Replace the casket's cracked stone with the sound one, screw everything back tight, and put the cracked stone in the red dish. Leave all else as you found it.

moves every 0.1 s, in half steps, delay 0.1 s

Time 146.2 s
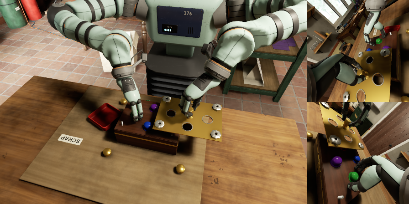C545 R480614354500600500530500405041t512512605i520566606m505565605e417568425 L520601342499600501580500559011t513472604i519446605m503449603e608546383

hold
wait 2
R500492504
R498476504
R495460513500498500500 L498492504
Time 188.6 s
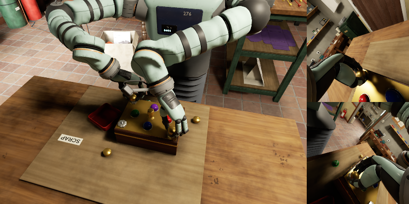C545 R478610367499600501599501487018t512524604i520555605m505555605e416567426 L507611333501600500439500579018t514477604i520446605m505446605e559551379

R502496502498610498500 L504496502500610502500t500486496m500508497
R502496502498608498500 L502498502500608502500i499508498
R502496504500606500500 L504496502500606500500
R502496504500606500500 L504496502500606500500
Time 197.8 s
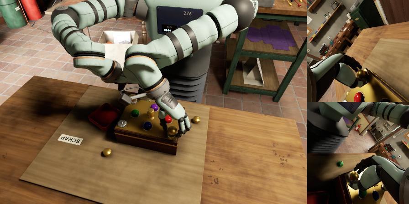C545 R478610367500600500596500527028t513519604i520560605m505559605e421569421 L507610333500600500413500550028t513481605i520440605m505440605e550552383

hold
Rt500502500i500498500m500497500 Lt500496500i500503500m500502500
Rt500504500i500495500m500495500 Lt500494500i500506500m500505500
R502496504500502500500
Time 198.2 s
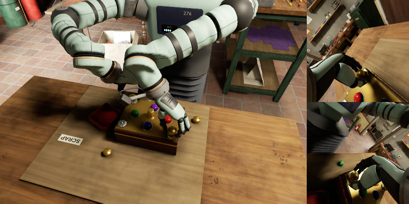C545 R478611367500600500596500527026t513519604i520559605m505558605e421569421 L507611333500600500413500550025t513479605i520441605m505441605e550552383

Rt500503500i500495500m500496500 L504496504500502500500t499496500i500505500m500505500
R502498502t500503500m500499500 Lt500496499i500502500m500501500
R502498502500502500500i499499499m500498499 Lt500490497i499504498m500503498
R502498502498504500500t501508498i499496499m500495498 L502498502500504500500t501484494i499506497m500505497
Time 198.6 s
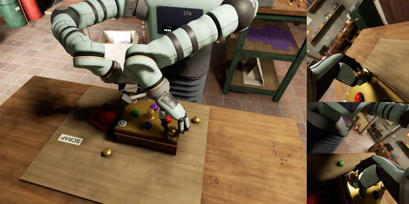C545 R478610367500600500597500526020t513522604i520555605m505555606e421569422 L507610333500600500414500550020t513477605i520445606m505444606e550552383

R502498502498516500500t501514496i499494498m500492497 L502498502500518500500t501483494i499507497m500507497
R502496502500536500500t501515496i499493498 L504496502500534500500i499508498
R502496502500568500500t501515496i499492498m499492497 L504496502500566500500m500507498
R500498502500596502500 L504498502500596500500
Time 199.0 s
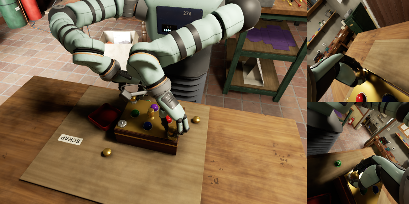C545 R478610367500600500600500505018t512524604i520554605m506554605e418569424 L507611333501600500425500567017t514475604i520446605m505445605e554551381

R502498502500608500500t502514496e463450550 L506498503500608502500
R502498502498608500500m500491497 L506498501500610502500
R502498502498606500500 L504498502500608502500
R502498502500606498500 L504498502500606500500
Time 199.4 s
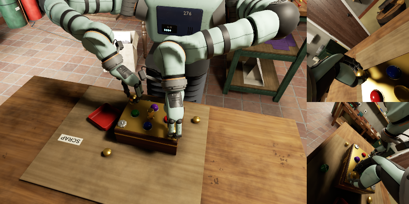C545 R478611367499600500573501432017t512524604i521554605m505554605e411559434 L507611333500600500496500600017t515475604i520446605m505445605e576553375

R502498504500608498500 L504498500500608500500
R502498502500608500500 L504498500502610502500t498485496
R502498502498610502500 L504498500500610502500
R502496502498612502500 L504498500500610502500
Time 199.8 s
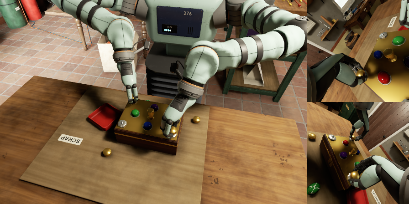C545 R478611367501600501502501400017t512524604i521554605m505554605e416547433 L507611333501600501570499572017t515475604i520446605m505445605e593563374

R502498502498612502500 L504498500500610502500
R502498502500610502500 L504498498500612502500
R502496500500610502500 L502498498500612502500
R500496500500606502500 L500498500500606502500
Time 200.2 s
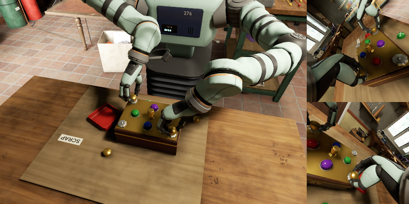C545 R478611367501600500427501432017t512524604i521554605m505554605e436536423 L508610333501600500600499497017t515475604i521446605m505445605e591574373

R502496502500568504500 L500498500500570502500
R502496502500526502500
L498498502t497486495m500508497
hold
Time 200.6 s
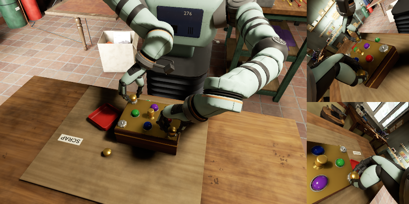C545 R478611367500600499406500467017t512524604i521554605m505554605e451531419 L508610333500600500590500457017t515475604i521446605m505445605e577576373

L500498502
Rt504514496m500492497
hold
hold
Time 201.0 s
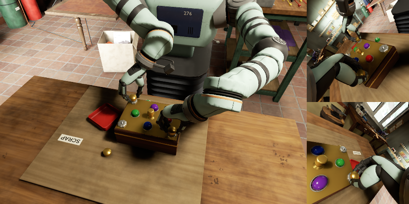C545 R478611367500600500406500467017t512524604i521554605m505554605e452531419 L508610333500600500590500457017t515475604i521446605m505445605e577576373

R500498502500496500500t503513496m500493497 L500498502500496500500t496487496m500507498
R500498502500490500500t501506499i499497499m500497499 L498498502500492500500t498494498i499503499m500503499
R502496502500482500500t499500500i500501500m500501500 L498498502500482500500t501500500i500499500m500499500
R500498500500468500500t499499500 L500498500502466500500t501501500
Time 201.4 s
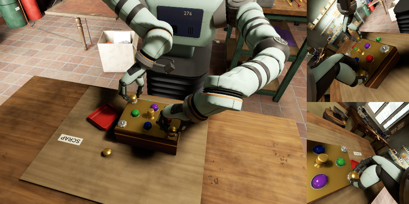C545 R478610367500600500408500462018t513524604i521555605m505554605e451531419 L508610333500600499592500461018t514476604i521446605m505445605e578576373

R500498500502436500500t499498500i500501500m500502500 L500498500502434498500t501501500i500498500m500498500
R500498502502406500500t500498500i500502500m500502500 L500498502500406498500t500502500i500498500m500498500
R501498506500394500500t500497500i500503500m500503500 L500496504498394500500t500503500i500497500m500497500
R499496506498390500500t500497500i500503500 L499496506498390502500m500498500
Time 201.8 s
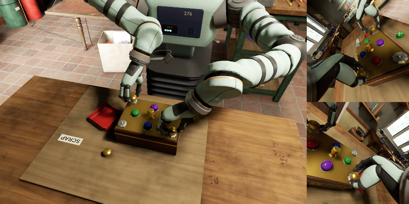C545 R479611367500600501449501414024t513521604i521557605m505558606e432538424 L508611332502600500597499526024t515478605i521442606m505442605e593572373

R496498504500390498500t500499500 L499496506500390502500
R496498502500390498500i500502500m500501500 L498496504500392502500t499502500i499499500
R496498500500392498500 L500496500498392502500i499500500
R498498500500394498500 L500496500498394500500t498501500
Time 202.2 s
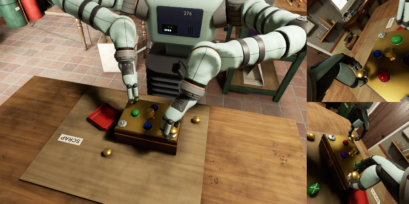C545 R478611368499600501519501402027t513520604i521559605m505559606e417547432 L508611333500600501556499583027t515480605i521440606m505441605e593563374

R500498500500396498500t500499500 L500496502500394500500e414454504
R500498500500396498500 L500496502500394500500
R502498500500394498500i499500500 L500496502500392498500
R502498502500390498500 L500496502500390498500
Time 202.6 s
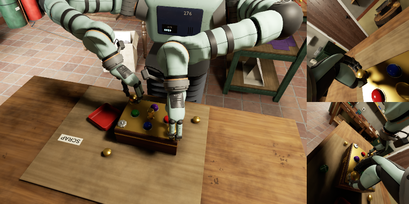C545 R478611367499600500583501445028t512519604i521560605m505560606e411558434 L507611333499600500480500598028t513481605i520440606m505441605e578553375

R502496502500388500500 L500496502500388498500
R504496502500392500500 L500496502500392498500
R506498501500428500500 L500494504500428500500
R504498502500470500500 L501494506500472500500
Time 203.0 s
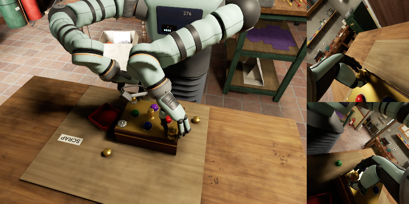C545 R478611367501600500598499520028t512519604i520560605m505560606e418569424 L507611332500600500416500555028t513481605i520440606m505441605e554551381

R504496504
hold
hold
hold
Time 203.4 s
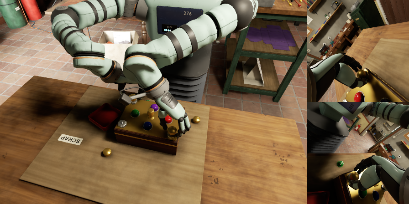C545 R478610367501600500596500527028t512519604i520560605m505560606e421569422 L507610333500600500413500550028t513481605i520440606m505441605e550551383

R502498502500502502500t500504500i500495500m500495500 Lt500495500i500505500m500504500
Rt500505500m500494500 Li500506500m500505500
R502496502i500495500 Lt500495500i500506500m500505500
R502496502500502500500t500502500i500496500m500496500 L504498504500502500500t500498499i500502499m500501499
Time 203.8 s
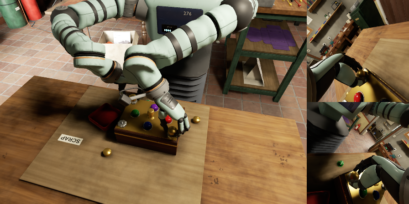C545 R478611367500600500597500526021t512522604i520556606m505556606e421569422 L507611333500600500413500550021t513478605i520445606m505443605e550552383

Rt501505499i500497499m500497498 Lt500492498i499503499m500503499
R500498502500504500500t501511497i499495498m500494497 L502498502500504500500t501486496i499506498m500505498
R500498502500516500500t502516495i499493497m500493496 L502496502500516502500t501484495i499507498m500506498
R502496502500534500500e482490518 L502496504500534502500t501484495i499508498m500507497
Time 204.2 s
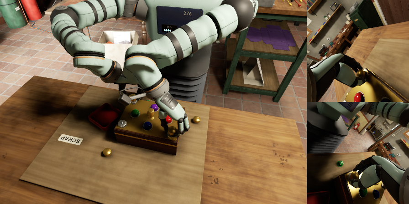C545 R478611367500600500597500523019t513523604i520555605m505554605e421569422 L507611333500600500415500553018t513476604i520446605m505444605e550552383

R502496504498560500500t502515496i499492498m500492497 L504498504500560500500m500508497
R502496504498582500500 L504498504500582500500
R502496502500594500500 L504498502500592500500
R502496502500596500500m499491497 L504498502500596500500
